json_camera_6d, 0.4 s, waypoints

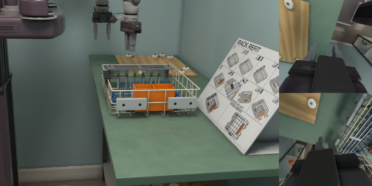R -43 -206 1608, -4 95 32, 65 27 -71, 20. L -187 -279 1750, -4 95 31, -97 4 -23, 52. Base. Camera 459, 4 -95 -31
{"right": {"position": [-0.043, -0.206, 1.608], "rotation": [0.762, -0.177, 0.623, 0.647, 0.267, -0.714], "gripper": 0.020}, "left": {"position": [-0.187, -0.279, 1.750], "rotation": [0.233, 0.313, -0.921, -0.972, 0.038, -0.233], "gripper": 0.052}, "base": [0.000, 0.000, 0.000]}

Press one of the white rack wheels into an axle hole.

{"right": {"position": [-0.039, -0.205, 1.616], "rotation": [0.761, -0.166, 0.627, 0.647, 0.264, -0.715], "gripper": 0.020}, "left": {"position": [-0.183, -0.278, 1.758], "rotation": [0.234, 0.308, -0.922, -0.971, 0.033, -0.235], "gripper": 0.052}, "base": [0.062, 0.072, -0.001]}
